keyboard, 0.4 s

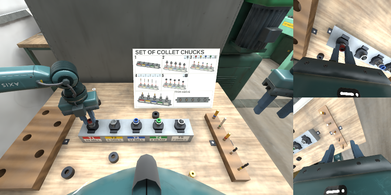R 357 276 229, 1 100 0, 97 -1 -25, 50. L -222 398 286, 0 100 0, 96 0 28, 18. Base. Head 0 44. Camera 508, 0 69 72, 100 0 0

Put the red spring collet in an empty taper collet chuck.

L> f1 z13
